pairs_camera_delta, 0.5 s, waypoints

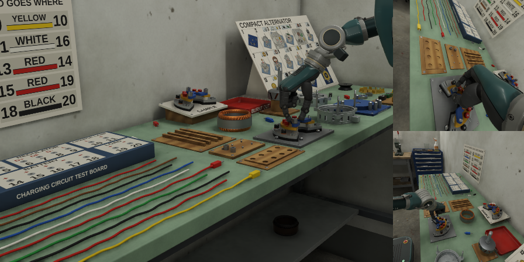R 267 -40 1268, 5 96 26, -99 8 -12, 10, tips 15 29 124, 15 64 126, 7 44 71, -10 41 64, -22 39 59. Base. Camera 368, -4 -96 -27

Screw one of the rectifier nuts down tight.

position x=-2 y=+1 z=-1 rotation rx=-2.7 ry=-53.3 rz=-14.3 grip=+1 thumb thumb_x=+0 thumb_y=+1 thumb_z=+0 index index_x=+0 index_y=+0 index_z=+0 middle middle_x=+0 middle_y=+0 middle_z=+3 ring ring_x=+0 ring_y=-1 ring_z=+2 little little_x=+1 little_y=+0 little_z=+1 | base forward=+0 left=+0 turn_left=+0.0
